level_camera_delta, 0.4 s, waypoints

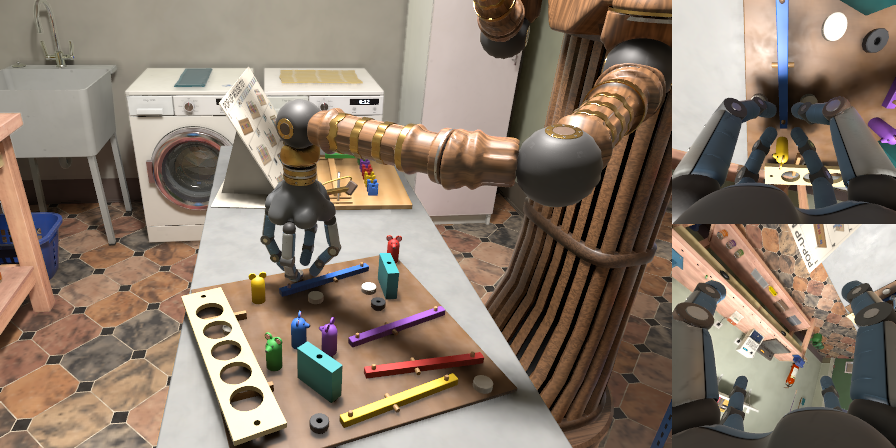R -200 -3 1271, -55 82 -17, 26 -3 -97, 195, tips 0 -110 179, 109 0 179, 0 109 179, -109 0 179. L -56 545 867, -1 100 0, 96 0 -27, 38, tips 0 29 179, 29 0 179, 0 -29 179, -29 0 179. Base. Camera 611, 1 46 89, 100 -3 0

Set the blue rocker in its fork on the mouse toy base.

R500500500500500500500m500500500r500500500 L500525500500499500500t500499500i499500500m500501500r501500500 B500500500
